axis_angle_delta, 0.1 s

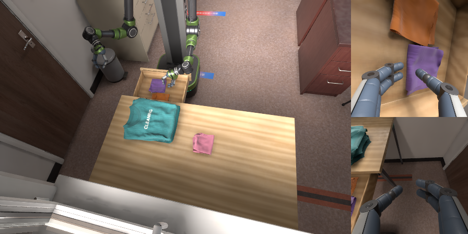R 570 -402 922, 70 1 -71, 3 -100 2, 27, tips 0 -23 146, 12 21 147, -12 21 147. L 529 65 711, 26 -48 -84, 4 -86 51, 24, tips 0 21 145, 12 -20 146, -12 -20 146. Base. Camera 1421 468 2022, -42 -19 -89, -19 97 -11

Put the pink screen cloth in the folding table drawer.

right position: 0.0 0.0 0.0; gripper: 2.7; thumb: 0.0 0.0 0.0; index: 0.0 0.0 0.0; middle: 0.0 0.1 0.0
left position: 0.3 -1.3 1.8; rotation: 0.48 0.61 -0.63 4.8; thumb: 0.0 0.1 0.1; index: 0.0 -0.1 0.0; middle: 0.0 0.0 0.0
base: 0.0 0.0 0.0
